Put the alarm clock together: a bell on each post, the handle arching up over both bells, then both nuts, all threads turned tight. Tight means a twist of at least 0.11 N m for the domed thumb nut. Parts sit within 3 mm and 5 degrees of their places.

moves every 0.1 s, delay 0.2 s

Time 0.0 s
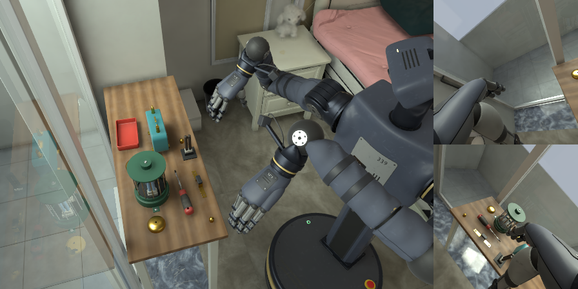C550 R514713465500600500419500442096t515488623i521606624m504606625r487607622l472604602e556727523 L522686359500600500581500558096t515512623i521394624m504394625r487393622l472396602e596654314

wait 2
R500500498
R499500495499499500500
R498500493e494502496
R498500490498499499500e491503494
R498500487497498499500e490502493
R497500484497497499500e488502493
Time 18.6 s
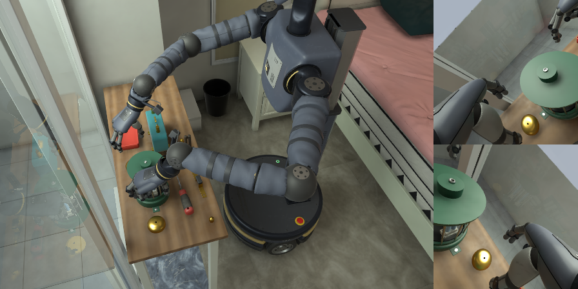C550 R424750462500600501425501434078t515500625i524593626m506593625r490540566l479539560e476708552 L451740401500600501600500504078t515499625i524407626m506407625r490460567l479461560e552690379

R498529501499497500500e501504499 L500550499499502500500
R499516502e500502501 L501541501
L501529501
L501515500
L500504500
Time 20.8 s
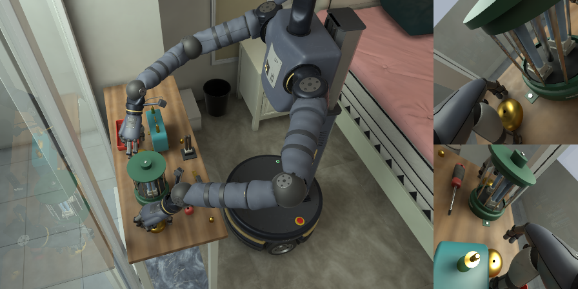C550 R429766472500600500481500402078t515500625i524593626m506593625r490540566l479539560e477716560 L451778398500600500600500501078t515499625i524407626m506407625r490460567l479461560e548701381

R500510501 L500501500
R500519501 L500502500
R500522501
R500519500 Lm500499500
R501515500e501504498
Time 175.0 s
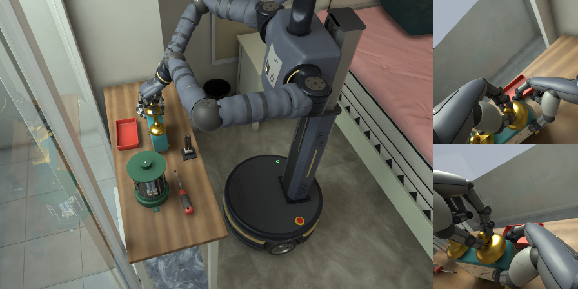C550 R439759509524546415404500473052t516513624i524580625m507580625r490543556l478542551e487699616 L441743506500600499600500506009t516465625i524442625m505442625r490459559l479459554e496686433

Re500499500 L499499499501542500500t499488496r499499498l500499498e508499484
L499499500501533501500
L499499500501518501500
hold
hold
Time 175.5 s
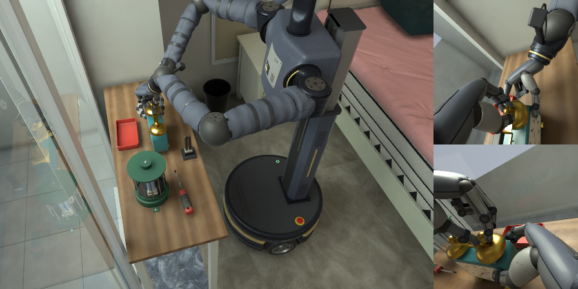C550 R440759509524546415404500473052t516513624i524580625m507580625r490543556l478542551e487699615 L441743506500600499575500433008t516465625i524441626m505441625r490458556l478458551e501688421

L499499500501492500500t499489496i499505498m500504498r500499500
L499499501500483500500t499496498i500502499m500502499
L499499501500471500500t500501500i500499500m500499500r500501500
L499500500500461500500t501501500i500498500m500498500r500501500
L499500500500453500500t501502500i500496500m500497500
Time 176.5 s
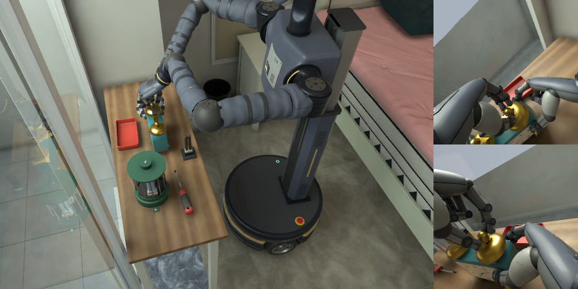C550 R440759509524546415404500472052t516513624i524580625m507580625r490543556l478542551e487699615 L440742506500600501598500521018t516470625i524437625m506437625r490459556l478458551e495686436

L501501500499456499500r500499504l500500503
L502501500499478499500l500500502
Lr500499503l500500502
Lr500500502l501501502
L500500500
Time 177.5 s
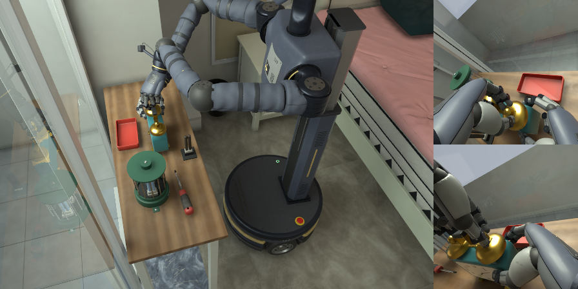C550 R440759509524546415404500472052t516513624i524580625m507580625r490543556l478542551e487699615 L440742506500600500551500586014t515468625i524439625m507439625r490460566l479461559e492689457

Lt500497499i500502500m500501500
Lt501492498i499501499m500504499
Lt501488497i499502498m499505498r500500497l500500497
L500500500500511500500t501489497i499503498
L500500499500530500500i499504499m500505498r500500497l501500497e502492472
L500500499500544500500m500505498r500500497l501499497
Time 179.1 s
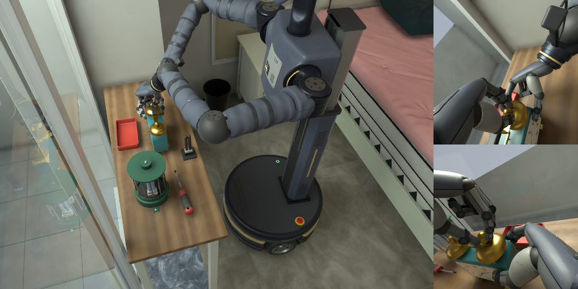C550 R440759509524546415404500473052t516513624i524580625m507580625r490543556l478542551e487699615 L441743506500600499584499446009t516465625i524442625m506441626r490459557l479459552e500686423

hold
Lr500498499
L499500500501499500500t499491497i499504499m500504498r500499500
L499500500501492500500t500497499i500501499m500501499
L499500500500483499500t500501500i500499500m500499500r500501500
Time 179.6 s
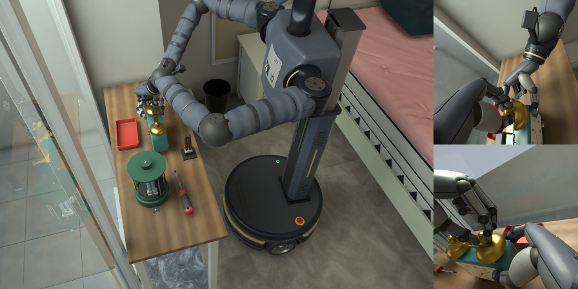C550 R440759509524546415404500472052t516513624i524580625m507580625r490543556l478542551e487699615 L441743506499600500571500430009t516465625i524442625m506441625r490458556l478458551e501688421

L499500500499471499500t500502500i500497500m500498500r500501500
L499500500500461500500t500503500i500496500m500497500
L500500500500454500500t501504500i500496500m500496500
L500501501500448500500t500504499i500496500r500501504l500502504
L500500501499444500500t500502499i500498500l500501503
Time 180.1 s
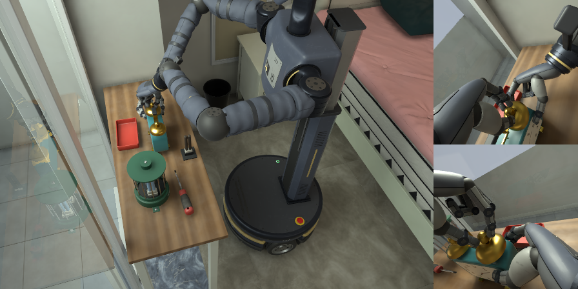C550 R440759509524546415404500472052t516513624i524580625m507580625r490543556l478542551e487699615 L441742506500600500596500471016t515469625i524439625m506438625r490458556l478458551e499685424

L500500501499443500500r500501507l501502506e486500550
L500501501499444500500
L500501500499444499500r500500504l501501504
L501501500500456499500r500500502e496507541
L502501501499478499500r500500502l500500502
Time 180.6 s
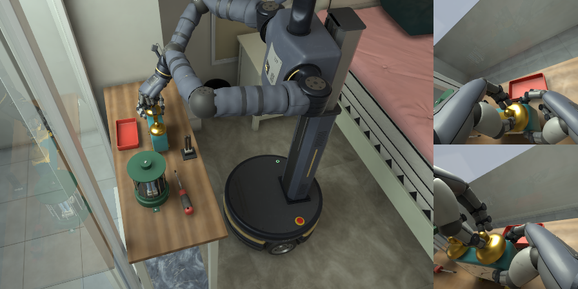C550 R440759509524546415404500472052t516513624i524580625m507580625r490543556l478542551e487699615 L440742506499600501574500567021t515471624i524436625m506436625r490460563l479461557e493685446

hold
hold
hold
Lt500496500i500504500m500505500
hold
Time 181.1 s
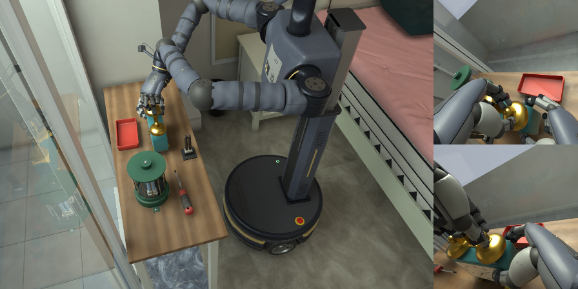C550 R440759509524546415404500472052t516513624i524580625m507580625r490543556l478542551e487699615 L441742506500600500551500586021t515471624i524436625m506436625r490460566l479461560e492687458

Li500504500m500505500
Lt500497500i500504500m500505499
Lt500497500i500504500m500501499
Lt500501500i500501500
Lt500496499i499501499m500503499
Lt500492497i499503498m500505498r500500497l500500498
L500500500501510500500t500494498i499502499m500504499l501500497
L500500500501530500500t501494498r500500497
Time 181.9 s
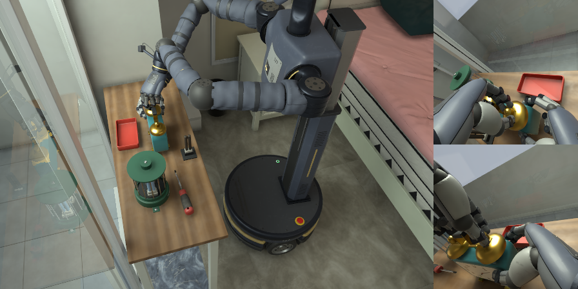C550 R440759509524546415404500472052t516513624i524580625m507580625r490543556l478542551e487699615 L441743506500600500551500586013t515468624i524441625m506440625r490460566l479461560e492687458

L500499499500544500500i499503500m500504499r500500497l501499497
L500499499500548500500r500500497e507492457
L500499500500548500500t499493498i500503499l500500498
L500500500501548500500t499492498m500504498r500500497l500500498e512497457
L500500500501549500500t499491498i500503499l500500498
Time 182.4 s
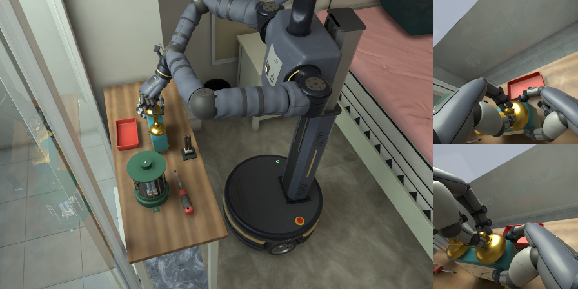C550 R440759509524546415404500473052t516513624i524580625m507580625r490543556l478542551e487699615 L441743506500600500589500545010t517467624i523441625m506442625r490460561l479460555e493685443

L500499499501549500500i499503499r500499497l500499498
L500499499501546500500t499490497l500499498e511506473
L500500500501542500500t499491497m499505498e508498483
L500500500501537500500i499504498r500499499l500499499
L499499500501523501500l500499499
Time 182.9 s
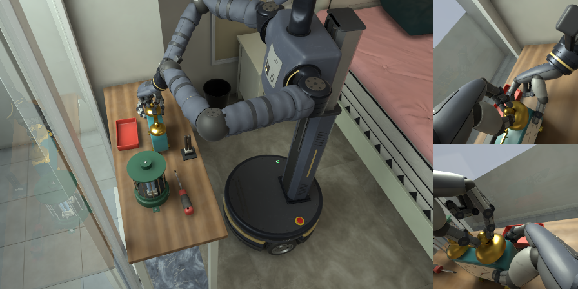C550 R440759509524546415404500473052t516513624i524580625m507580625r490543556l478542551e487699615 L441743506500600499591499459010t516466624i524441625m507442625r490459557l479460552e499686424

hold
L499499499500501500500t498493498i500503500m500503499r499499499
Lt498494498i500502500m500502499
hold
L500499500500499500500t498495499
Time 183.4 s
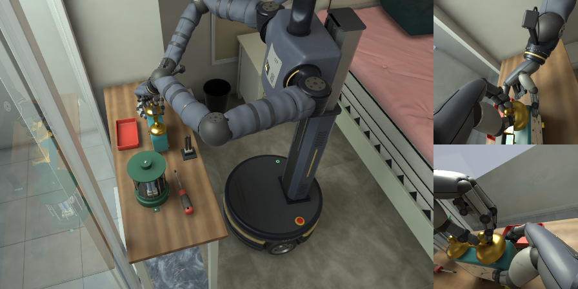C550 R440759509524546415404500473052t516513624i524580625m507580625r490543556l478542551e487699615 L441743506499600500571501430009t516466624i523442624m506443625r490458557l478458551e501687421

L500499500500493500500t499498500i500501500m500501500
L500500500500484500500t500501500i500499500m500499500
L500500500500470500500t500502500i500497500m500498500e496507507
L500500500500459499500t500503500i500496500m500497500e493516513
L500501500500452499500m500497500
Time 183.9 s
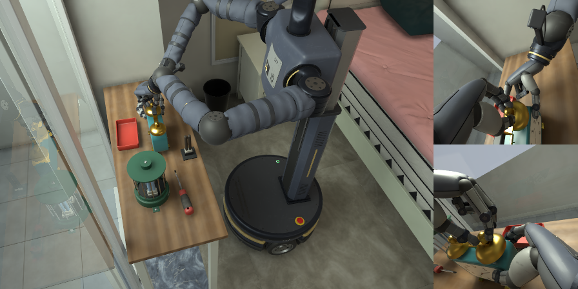C550 R440759509524546415404500473052t516513624i524580625m507580625r490543556l478542551e487699615 L441743506500600500579500439012t516468624i524441625m506441626r490458556l478458551e501686422

L500501501499447500500
L500500501499444500500i500498500m500497500r500501504l501502504
L500501501499443500500l500501503e486497551
L500501500499443500500t499500500r500500505l501502506e489497554
L501500500499444499500r500501505
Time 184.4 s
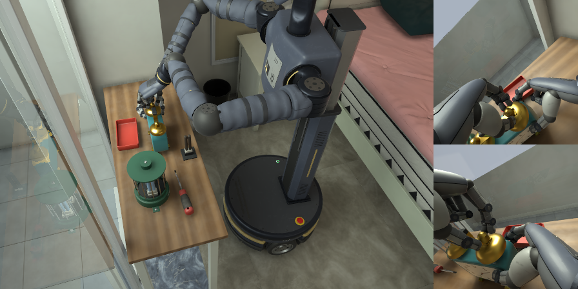C550 R440759509524546415404500472052t516513624i524580625m507580625r490543556l478542551e487699615 L440742506500600501597500523018t516470624i524437625m506438625r490458557l478459552e495690436

L502501500499458499500r500500504l501501504
L501501500499480499500l500500502
Lr500500502l500500502
hold
Lt500499500i500501500m501501500r500501502
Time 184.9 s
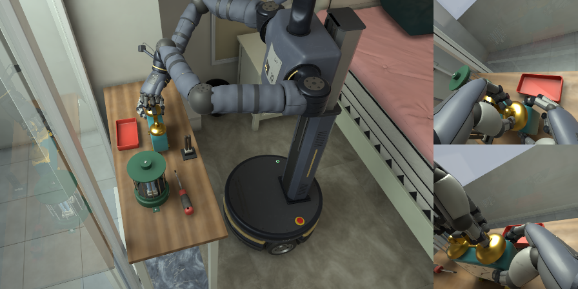C550 R440759509524546415404500472052t516513624i524580625m507580625r490543556l478542551e487699615 L440742506499600501551500586020t515471624i524436625m506436626r490459564l479461558e492691457

Lt500495500i500505500m501505500
hold
Lt500495500i500505500m500506500
Lt500501500i500505500m500506500
Li500505500m500501500
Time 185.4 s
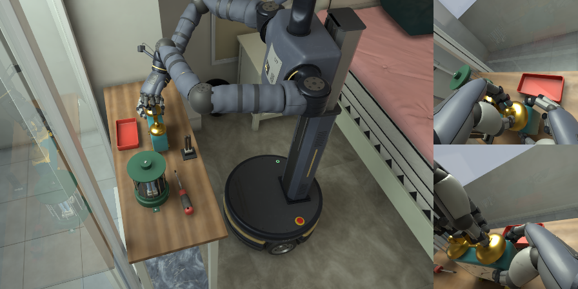C550 R440759509524546415404500472052t516513624i524580625m507580625r490543556l478542551e487699615 L440743506500600500551500586015t515469625i524438625m507439626r490460566l479461559e492691457

Lt500496499i499501500m500502499
Lt501489498i499501499m499504498r500500499l500500499
Lt501486496i499503498m499506497r500500497l501500497
L500500500500513500500t501489497m499505497e500495489
L500500500500532500500t501491497r500500497
L500500499500544500500r500500497l501500497
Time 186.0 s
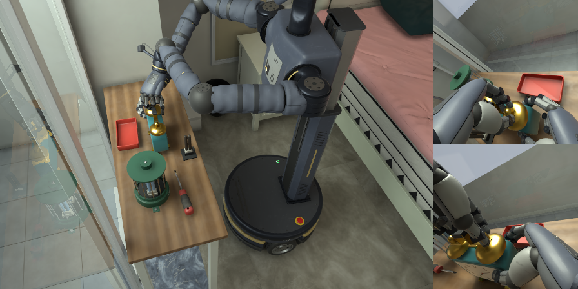C550 R440759509524546415404500472052t516513624i524580625m507580625r490543556l478542551e487699615 L440743506500600500553500585010t515466625i524442625m506441626r490460564l479461558e492691457

L500500499500548500500t500491497m500505498e508494454
L500500499501549500500t499489497i499504499r500500497
L500499499501549500500t498488497m500506498r500499497l500500498e512498457
L500499499501549500500l500500498
L500500499501548500500i499505498r500499497l500499498
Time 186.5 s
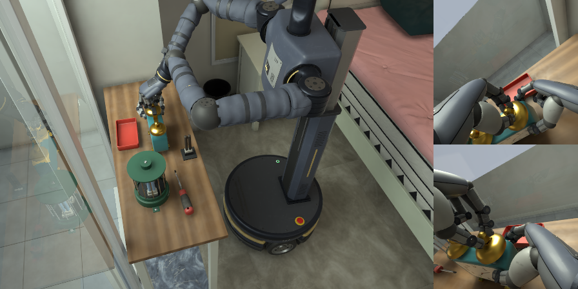C550 R440759509524546415404500473052t516513624i524580625m507580625r490543556l478542551e487699615 L441743506500600500598500518009t517466624i524442625m506442625r490460560l479461554e495688438

Re500502500 L500500499501546500500t498489496e511503474
Re500502500 L499500499501543500500e508498483
L499500499501536501500r500499499l500499499
L499499499501521501500
hold
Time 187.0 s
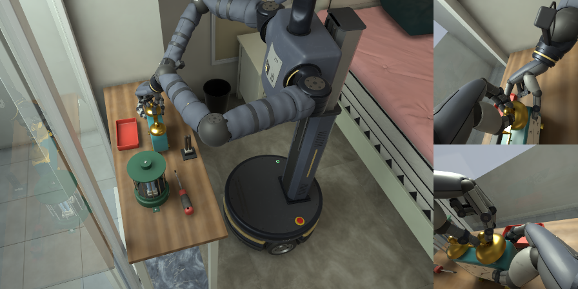C550 R440759509524546415404500473052t516513624i524580625m507580625r490543556l478542551e487699615 L441743506500600499579500439009t516466624i524442625m506442626r490459557l479460552e500689422

Lt497490497r499499499l500499499
Lt497492498i499503499m500504498
L499499500500497499500t498495499i499502500m500503499r500499500
L499500500500491499500t500499500i500501500m500501500r501500500l500501501
L500500500500481500500t500501500i500499500m500499500
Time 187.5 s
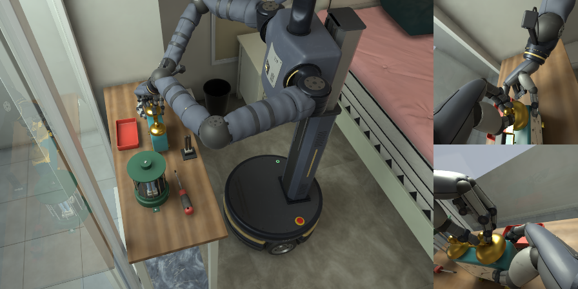C550 R439759509524546415404500473052t516513624i524580625m507580625r490543556l478542551e487699615 L441743506499600500571501430009t516466625i524442625m506442626r490458556l478458551e501690421

L501500499500468500500t500502500i500497500m500498500r500501500
L500500500500458500500t500503499i500496499m500496499
L500500500500450500500t501504499i500496499m500496499
L500501501500446500500t501502500i500497500m500497500
L500501501499444500500t500501500m500497500r500501504l501501502e485498546
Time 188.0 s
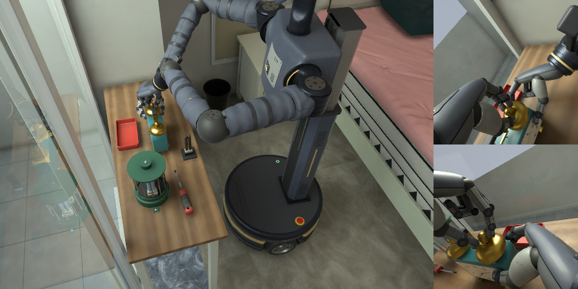C550 R439759509524546415404500473052t516513624i524580625m507580625r490543556l478542551e487699615 L441743506500600500597500476016t516469624i524439625m506439625r490458556l478459551e499687425

L500500501499443499500r500501503l501501505
Rt499530494m499485497 L500500501499443499500t499500500r500501507
L501501501500445499500e493508554
L501501501499463500500m501500500l500500502
L501500501499485499500r500500502l500500502
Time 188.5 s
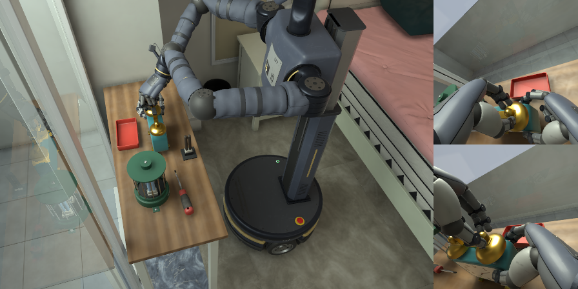C550 R439759509524546415404500472052t516513624i524580625m507580625r490543556l478542551e487699615 L440743506500600501570500572021t516471624i524436625m506435625r490460562l479460556e493689448

L501500499500497499500r500500502
Ll500500502
L500501500t500497500i500503500m500503500
Lt500495500i500505500m500505500
Li500505500m500505500
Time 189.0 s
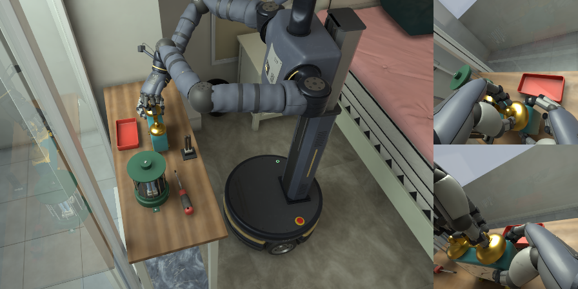C550 R440759509524546415404500473052t515513624i524580625m506580625r490543556l478542551e487699615 L441742506500600500551500586021t515471624i524436625m507435625r490460565l478460558e492690457

Lt500495500i500505500m500505500
Lt499500500i499506500m500505500
Lt500498499i499502499m500501499
Lt500493498i499502499m499502499r500500499l501500499
Lt501488497i499503498m499504498r500500497l501500497
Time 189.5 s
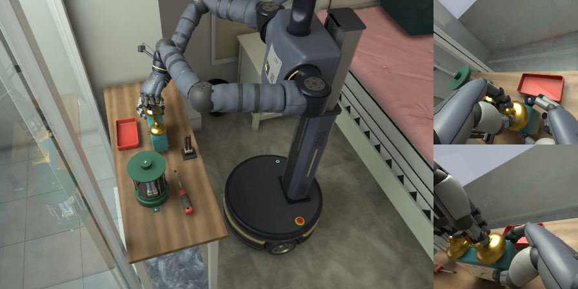C550 R440759509524546415404500473052t515513624i524580625m506580625r490543556l478542551e487699615 L440743506500600500551500586012t515468625i524442626m507441626r490460566l478461559e492690457

L501500500500501500500t501491498m499503499
L500500499500516500500m500504498r500500497
L500500499500535500500r500500497l500500498
L500500499500546500500l500500498e506491456
L500499499500549500500t499491497i499505498r500500497l500499498
L500499499500549500500m500504498r500500497l501499498
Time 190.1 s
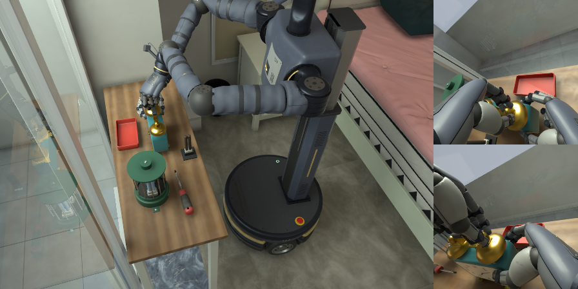C550 R440759509524546415404500473052t515513624i524580625m506580625r490543556l478542551e487699615 L441743506500600500565500576010t516466624i524442625m506441625r490460562l479460556e492689451

L500500499501548500500t499490496l500499498e512498459
L500500499501548500500r500499498l500499498
L500499499501549500500t499490497l500499498
Re500501499 L500499499501547500500r499499499e511503475
Re500501499 L500499499501543500500e508499484
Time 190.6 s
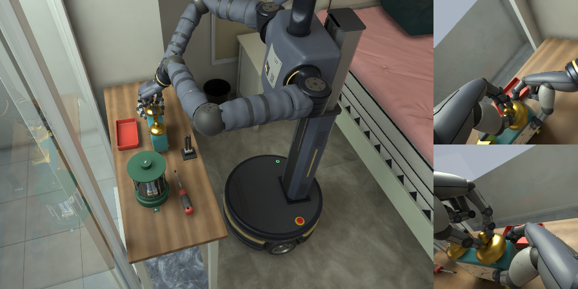C550 R440759509524546415404500473052t515513624i524580625m506580625r490543556l478542551e487699616 L441743506500600499599500488009t516465624i524442625m506441625r491460558l479459553e497687429

L499499500501533501500r499499499l500500499
L499499500501517501500
L499499500501505500500
Lr500498499
hold
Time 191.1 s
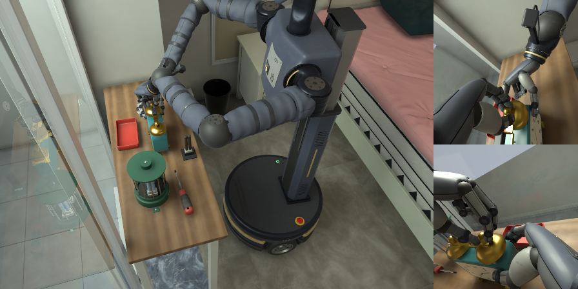C550 R440759509524546415404500473052t515513624i524580625m506580625r490543556l478542551e487699615 L441743506499600500571500430009t516465624i524442625m506441625r490458557l478458551e501689421

L499499500500496500500t499495498i499503499m500503499r500499500
L499499500500489500500t500499500i500501500m500501500r500501500
L500499500500479500500t500501500i500499500m500499500
L500500500500465500500t500502500i500497500m500497500r500501500
L500500500500456499500t500503500i500496500m500496500
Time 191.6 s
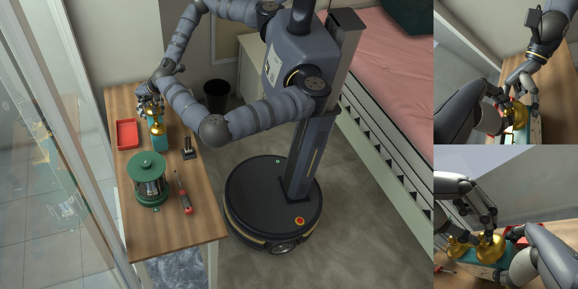C550 R439759509524546415404500473052t515513624i524580625m506580625r490543556l478542551e487699615 L441743506500600500576500435010t516467624i524442625m506441625r490457556l478458551e501688421

L500500500500450500500m500497500
L500500501500445500500
L499500501499443500500i500498500m500499500r500500503l501502502e485499548
L500501501499443499500t500501500r500501503l500502505
L500501501499444499500r500501507l500501504
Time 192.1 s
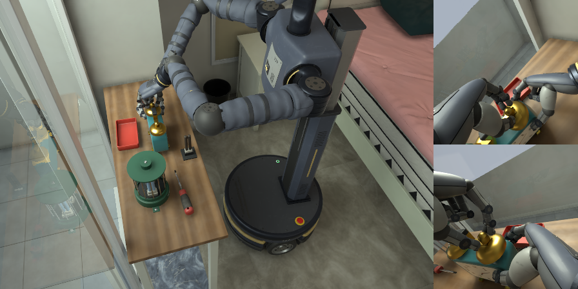C550 R440759509524546415404500473052t515513624i524580625m506580625r490543556l478542551e487699615 L441743506500600501599500511018t515470624i524437625m506437625r490458556l478458551e496687433

L501501501499448499500l500501503e494507551
L502501500499467499500
L501500500499487500500r500500502l500500502
Lr500500502l501500502
Lr500500502
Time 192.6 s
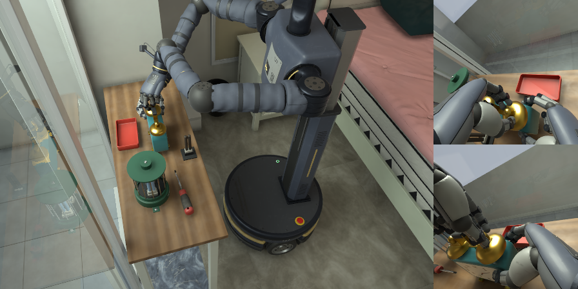C550 R440759509524546415404500472052t515513624i524580625m506580625r490543556l478542551e487699615 L440743506500600500553500585020t515471624i524436625m506436625r490459563l478461556e492689457

Lt500496500i500504500m500504500r500500502l501500503
Lt500495500m500505500
Li500505500m500505500
Lt499500500i500505500m500505500
Lt500501500i500505500m500500499
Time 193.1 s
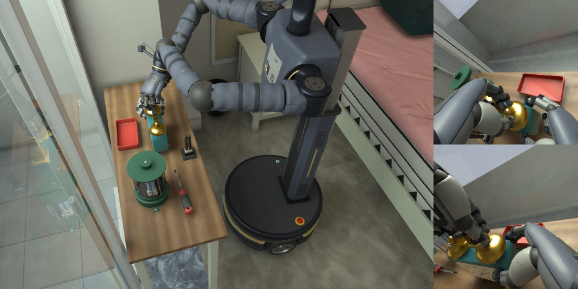C550 R440759509524546415404500473052t515513624i524580625m506580625r490543556l478542551e487699616 L440743506499600500551501586015t515468624i524439625m506439625r490459566l479461559e492689457

Lt500498499i499501499m500501499
Rt501530493 Lt501492498i499501499m500502499r500500499l500500499
Lt501489497i499502499m500504499r500500497l500500497
L500500500500503500500t501491498
L500500499500520500500m500505498r500500497
L500500499501538500500r500500497l501499498
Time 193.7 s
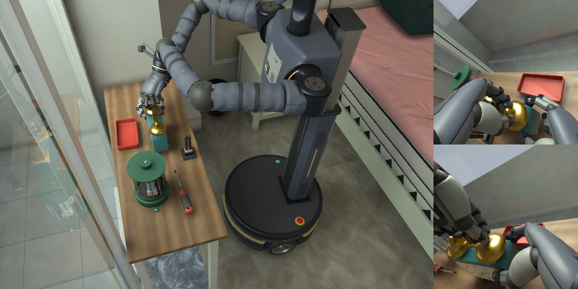C550 R440759509524546415404500473052t515513624i524580625m506580625r490543556l478542551e487699616 L441743506500600500551500586010t515466624i524441625m506440625r490459564l479461558e492689457

L500500499501547500500t500493498i499503499l501499498e506491456
L500500499500549500500t499491497i499504498r500500497l501499498
L500500500500549500500t499490497r500500497l500500498
L500500500500548500500t499489497i499505498m500505498l500500498e512500460
L500500499501548500500r500499497l500500498
